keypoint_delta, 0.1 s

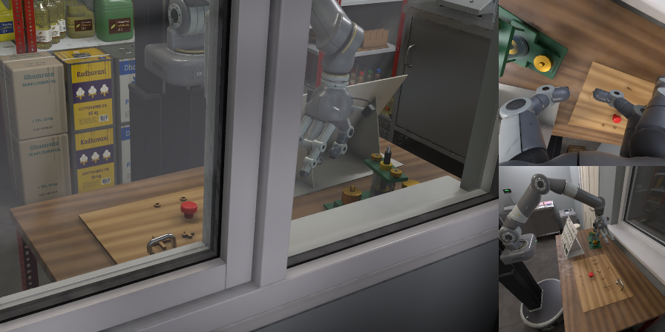R 210 638 1406, -1 100 -6, -65 -5 -76, 38, tips 0 -32 157, 30 125 157, 0 29 160, -30 124 157. Base. Camera 1641, 2 43 90, 100 -6 0

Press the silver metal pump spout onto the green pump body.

R452510475496500499512501498t500500500i500500500m500500500r500500500 B500500500
